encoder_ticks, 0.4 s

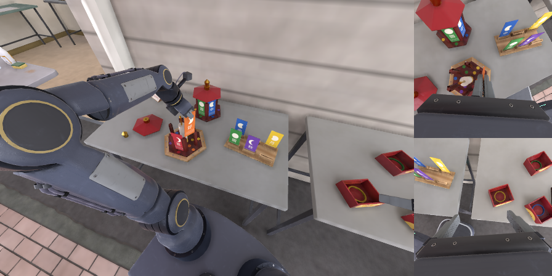R joints 15 -9 -2 106 2 56 -46, 408 -328 279, 46 21 -86, 41 -91 0, 110. L joints 21 -9 -2 110 -2 51 -42, 391 361 241, 43 -12 -90, -27 -96 0, 2. Torso joints 426. Camera 35 42 674, 53 34 -78, 55 -84 0
2214,1943,2026,3249,2069,2681,1520,110,2284,1947,2030,3298,2027,2628,1573,2,426

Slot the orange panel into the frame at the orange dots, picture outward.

2214,1944,2026,3249,2069,2681,1521,110,2283,1946,2015,3317,2053,2594,1543,0,426
